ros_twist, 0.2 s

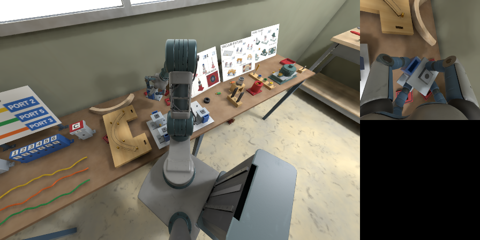R 510 -318 979, 59 17 -79, 28 -96 1, 70, tips 0 -44 157, 31 0 154, 0 45 157, -35 0 155. Base. Head -55 55. Camera -18 104 1545, 33 -47 -82, -82 -57 0

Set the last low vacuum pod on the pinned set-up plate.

twist: {linear: {x: -0.077, y: -0.037, z: 0.033}, angular: {x: 0.00, y: 0.00, z: -0.72}}
gripper: {position: 0.055}
thumb: {thumb_x: 0.000, thumb_y: 0.000, thumb_z: 0.000}
index: {index_x: 0.000, index_y: 0.000, index_z: 0.000}
middle: {middle_x: 0.000, middle_y: 0.000, middle_z: 0.000}
ring: {ring_x: 0.000, ring_y: 0.000, ring_z: 0.000}
cmd_vel: {linear: {x: 0.000, y: 0.000}, angular: {z: 0.00}}
head: {pan: 0.00, tilt: 0.00}
